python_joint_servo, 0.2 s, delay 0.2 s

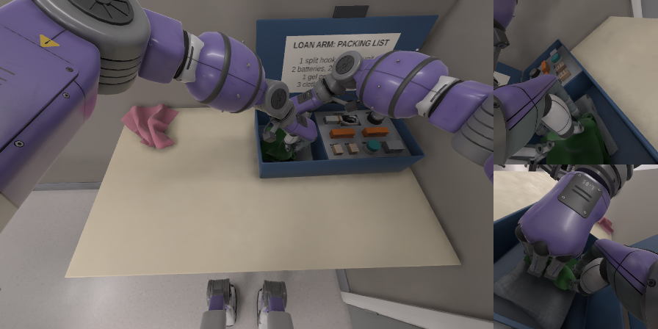R joints 97 37 -89 65 118 -60 -77, 558 -146 816, 0 0 -100, 0 100 0, 2, tips 16 39 125, 21 57 125, 4 55 126, -13 50 122. L joints 119 -1 -129 76 -46 19 135, 480 -150 816, 6 0 -100, 0 100 0, 4, tips 12 -28 125, 18 -47 124, 4 -47 126, -12 -47 122. Torso joints 421. Base. Head 0 60. Camera 156 0 1286, 50 0 -87, 0 -100 0
right.servo_j([1.697, 0.648, -1.546, 1.127, 2.057, -1.053, -1.340])
right.gripper.move(0.002)
right.move_thumb(0.016, 0.039, 0.125)
right.move_index(0.021, 0.057, 0.125)
right.move_middle(0.004, 0.055, 0.126)
right.move_ring(-0.013, 0.050, 0.122)
left.servo_j([2.083, -0.014, -2.256, 1.318, -0.810, 0.335, 2.351])
left.gripper.move(0.004)
left.move_thumb(0.012, -0.028, 0.125)
left.move_index(0.018, -0.047, 0.124)
left.move_middle(0.004, -0.047, 0.126)
left.move_ring(-0.012, -0.047, 0.122)
torso.move(0.421)
base.move(0.000, 0.000, 0.000)
head.move(-0.001, 1.049)

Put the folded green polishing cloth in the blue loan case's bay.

right.servo_j([1.704, 0.658, -1.554, 1.141, 2.041, -1.049, -1.318])
right.gripper.move(0.000)
right.move_thumb(0.017, 0.059, 0.117)
right.move_index(0.021, 0.049, 0.122)
right.move_middle(0.004, 0.048, 0.123)
left.servo_j([2.073, -0.007, -2.242, 1.317, -0.810, 0.330, 2.339])
left.gripper.move(0.000)
left.move_thumb(0.016, -0.048, 0.119)
left.move_index(0.020, -0.037, 0.121)
left.move_middle(0.005, -0.042, 0.123)
left.move_ring(-0.012, -0.048, 0.122)
